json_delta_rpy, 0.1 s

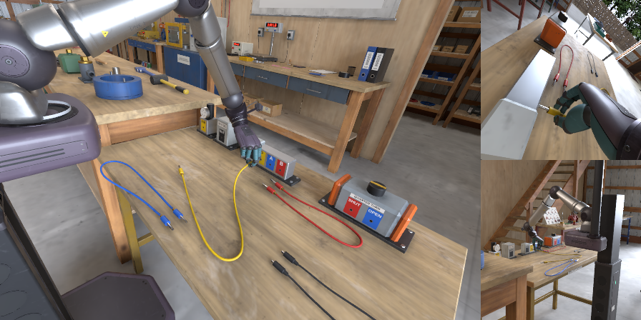R 593 -112 48, 3 -1 -100, -15 -99 0, 8, tips 14 36 124, 25 58 126, 6 58 125, -10 42 57, -22 41 52. Base. Camera 53 -588 460, 62 61 -49, 73 -68 9

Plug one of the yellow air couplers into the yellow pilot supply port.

{"arm": {"position": {"x": 2.1, "y": -0.7, "z": 0.0}, "grip": 0.00}}
